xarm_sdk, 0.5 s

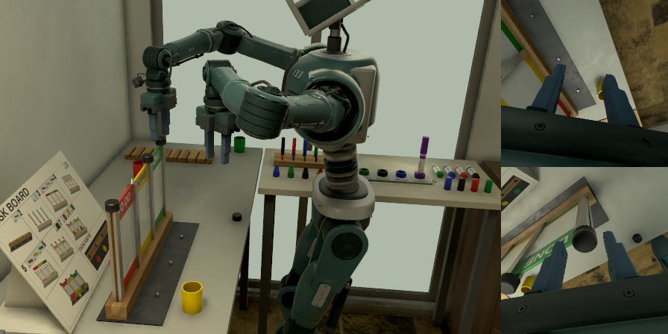R 496 64 300, -1 0 -100, -34 -94 0, 44. L 309 228 303, 0 0 -100, -79 62 0, 44. Base. Camera 136 1433 763, 7 -93 -37, -100 -9 3
right.set_servo_cartesian([496.0, 63.9, 299.5, 179.8, 0.3, -19.7])
right.set_gripper_position(339)
left.set_servo_cartesian([309.5, 228.1, 302.7, -180.0, 0.2, -128.1])
left.set_gripper_position(343)
base.move(0.0, 0.0, 0.0)

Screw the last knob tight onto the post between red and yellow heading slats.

right.set_servo_cartesian([481.4, -38.6, 301.5, 179.9, 0.3, -19.6])
left.set_servo_cartesian([299.4, 131.8, 208.9, -179.6, 0.0, -103.4])
left.set_gripper_position(366)
base.move(0.1, 0.2, 0.0)
